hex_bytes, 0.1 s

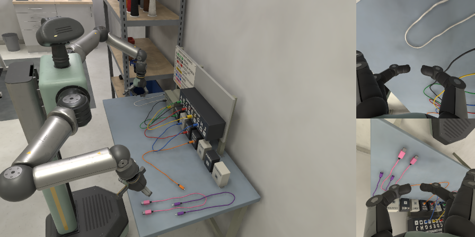R -93 867 667, 16 92 35, -81 -8 58, 16, tips 0 -18 129, 23 101 131, 0 16 130, -23 102 129. L -216 927 1527, -9 99 -6, 99 9 -6, 19, tips 0 19 129, 23 -102 130, 0 -18 130, -23 -103 129. Base. Camera 1020, 4 59 81, 100 -8 0

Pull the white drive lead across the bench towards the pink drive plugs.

800800800800800800DFF80080080080080080080080080080080080089778987980981F8E0D90800800800800800800800800800800800800800800800
